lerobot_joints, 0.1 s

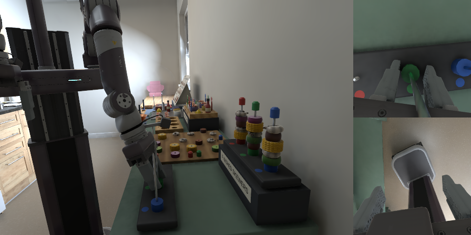R joints -17 9 32 124 0 15 32, 309 -114 231, 0 0 -100, -26 -97 0, 94. L joints -9 49 53 59 -75 19 -55, 511 185 43, 28 27 -92, 69 -72 0, 39. Torso joints 890. Base. Camera 921 -23 317, -81 55 -23, 57 82 -4
{"right_j1.pos": -16.7, "right_j2.pos": 8.9, "right_j3.pos": 32.3, "right_j4.pos": 123.9, "right_j5.pos": 0.0, "right_j6.pos": 14.8, "right_j7.pos": 31.6, "right_grip.pos": 100, "left_j1.pos": -9.4, "left_j2.pos": 48.8, "left_j3.pos": 52.5, "left_j4.pos": 59.1, "left_j5.pos": -74.7, "left_j6.pos": 19.0, "left_j7.pos": -55.5, "left_grip.pos": 41, "t1.pos": 890.3, "forward.pos": 0.0, "left.pos": 0.0, "turn_left.pos": 0.0}

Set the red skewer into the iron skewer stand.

{"right_j1.pos": -16.7, "right_j2.pos": 8.9, "right_j3.pos": 32.3, "right_j4.pos": 123.9, "right_j5.pos": 0.0, "right_j6.pos": 14.8, "right_j7.pos": 31.6, "right_grip.pos": 100, "left_j1.pos": -10.4, "left_j2.pos": 46.9, "left_j3.pos": 53.3, "left_j4.pos": 60.5, "left_j5.pos": -73.6, "left_j6.pos": 19.7, "left_j7.pos": -54.2, "left_grip.pos": 41, "t1.pos": 890.4, "forward.pos": 0.0, "left.pos": 0.1, "turn_left.pos": 0.0}
